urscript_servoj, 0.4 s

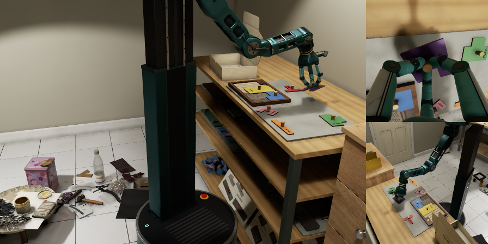R joints -70 35 67 18 -70 118, 281 534 103, 32 7 -95, 54 -83 12, 8, tips 0 -12 151, 11 6 151, -10 6 151. Torso joints 773. Base. Camera 1185 -946 675, -71 56 -42, 62 79 -1
servoj([-1.2236, 0.6138, 1.1704, 0.3223, -1.2291, 2.0656])
rq_move(242)
set_thumb([0.000, -0.012, 0.151])
set_index([0.011, 0.006, 0.151])
set_middle([-0.010, 0.006, 0.151])
set_torso([0.773])
set_base([0.000, 0.000, 0.0000])

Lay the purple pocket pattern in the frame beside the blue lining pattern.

servoj([-1.2682, 0.5230, 1.3567, 0.1708, -1.5585, 1.4451])
set_thumb([0.000, 0.005, 0.141])
set_index([-0.013, -0.008, 0.133])
set_middle([0.014, -0.008, 0.133])
set_base([0.000, 0.000, -0.0001])
